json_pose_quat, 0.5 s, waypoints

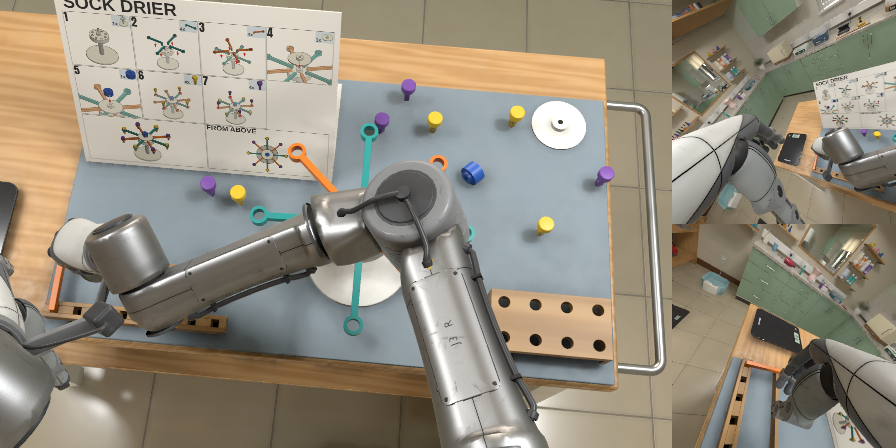R 717 -104 126, -1 -2 -100, 92 38 -2, 17, tips 16 34 134, 24 68 135, 6 67 135, -11 68 131. L 559 -49 483, 0 0 -100, -100 0 0, 104, tips 9 10 133, 25 -112 135, 6 -113 135, -11 -113 131. Base. Camera 258 -165 1165, 27 -23 -94, -64 -77 1
{"right": {"position": [0.717, -0.104, 0.126], "rotation": [0.001, 0.555, 0.832, -0.012], "gripper": 0.017, "thumb": [0.016, 0.034, 0.134], "index": [0.024, 0.068, 0.135], "middle": [0.006, 0.067, 0.135], "ring": [-0.011, 0.068, 0.131]}, "left": {"position": [0.559, -0.049, 0.483], "rotation": [0.001, -0.707, 0.707, 0.001], "gripper": 0.104, "thumb": [0.009, 0.010, 0.133], "index": [0.025, -0.112, 0.135], "middle": [0.006, -0.113, 0.135], "ring": [-0.011, -0.113, 0.131]}, "base": [0.000, 0.000, 0.000]}

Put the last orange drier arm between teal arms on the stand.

{"right": {"position": [0.773, -0.036, 0.075], "rotation": [-0.003, 0.382, 0.924, 0.000], "thumb": [0.016, 0.034, 0.135], "middle": [0.006, 0.067, 0.136], "ring": [-0.011, 0.067, 0.131]}, "left": {"rotation": [0.000, -0.707, 0.707, 0.001]}}
